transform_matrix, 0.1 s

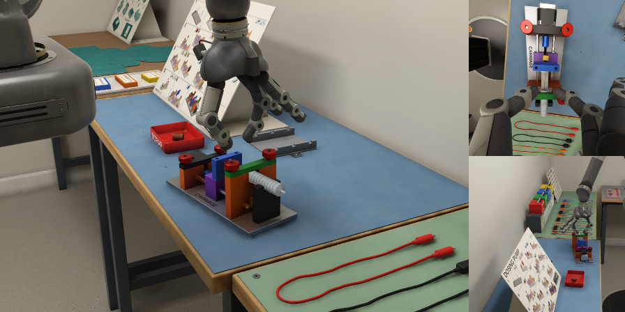R 443 68 145, 6 0 -100, 99 13 6, 26, tips 0 -27 175, 30 120 161, 0 22 176, -30 121 160. Camera -17 -755 494, 45 81 -38, 87 -49 -2
matrix: -0.130 0.989 0.062 0.443 0.991 0.131 0.000 0.068 -0.008 0.062 -0.998 0.145; gripper: 0.026; thumb: 0.000 -0.027 0.175; index: 0.030 0.120 0.161; middle: 0.000 0.022 0.176; ring: -0.030 0.121 0.160

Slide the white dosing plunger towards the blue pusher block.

matrix: -0.130 0.988 0.089 0.444 0.990 0.134 -0.046 0.068 -0.057 0.082 -0.995 0.136; gripper: 0.024; thumb: 0.000 -0.024 0.175; index: 0.030 0.123 0.158; middle: 0.000 0.019 0.176; ring: -0.030 0.123 0.158
